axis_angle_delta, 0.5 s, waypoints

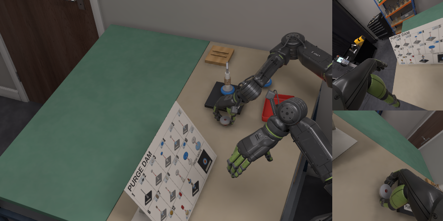R 451 -421 30, 0 0 -100, 70 -71 0, 41, tips 15 18 125, 24 75 126, 6 73 126, -10 40 66, -21 39 60. L 525 75 364, 0 0 -100, -100 0 0, 96, tips 15 12 123, 21 -106 124, 4 -106 125, -13 -107 122, -28 -104 102. Base. Camera 838 887 1459, -8 -71 -70, -97 21 -10

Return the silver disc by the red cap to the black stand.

right position: 0.0 0.0 0.0; gripper: 2.3; thumb: 0.1 1.1 -0.2; index: -0.1 -0.7 -0.1; middle: 0.0 -0.6 -0.1; ring: 0.0 0.0 -0.3; little: 0.0 0.0 -0.2
left position: 0.0 0.0 0.0
base: 0.0 0.0 0.0
